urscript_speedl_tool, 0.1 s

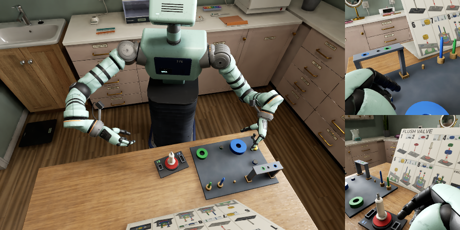R -159 604 391, 62 67 41, 56 0 -83, 18, tips 12 18 104, 13 60 105, 5 37 63. L 344 699 444, -58 81 -11, -19 0 98, 61, tips 12 11 103, 12 -88 104, 6 -36 62. Base. Camera 772, 1 77 64, 100 -1 0

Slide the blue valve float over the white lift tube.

speedl(in_tool([0.000, 0.000, 0.000, 0.00, 0.00, 0.00]), a=5) # right
rq_move(199) # right
set_thumb([0.000, 0.000, 0.000]) # right
set_index([0.000, 0.000, 0.000]) # right
set_middle([0.000, 0.000, 0.000]) # right
speedl(in_tool([-0.005, -0.004, 0.050, 0.00, 0.00, 0.00]), a=5) # left
rq_move(63) # left
set_thumb([0.000, 0.000, 0.000]) # left
set_index([0.000, 0.000, 0.000]) # left
set_middle([0.000, 0.000, 0.000]) # left
set_base([0.000, 0.000, 0.00])
